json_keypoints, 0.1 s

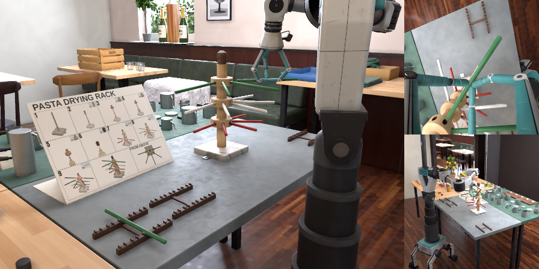R 213 -504 250, 7 -19 -98, -31 93 -20, 4, tips 0 -13 166, 5 4 167, -4 4 167. Base. Camera 81 817 470, 26 -92 -29, -96 -27 -1
{"arm": {"points": [204.6, -480.5, 367.3, 216.5, -514.7, 252.3, 208.9, -492.4, 247.4], "thumb": [0.0, -13.0, 166.1], "index": [4.5, 4.3, 166.8], "middle": [-4.5, 4.1, 167.1]}, "base": [0.0, 0.0, 0.000]}

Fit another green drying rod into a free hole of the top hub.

{"arm": {"points": [207.7, -479.6, 364.2, 219.0, -512.4, 248.9, 212.8, -493.9, 244.7], "thumb": [0.0, -6.0, 163.0], "index": [-3.4, -1.8, 160.9], "middle": [3.7, -2.0, 161.0]}, "base": [0.1, -0.1, 0.000]}
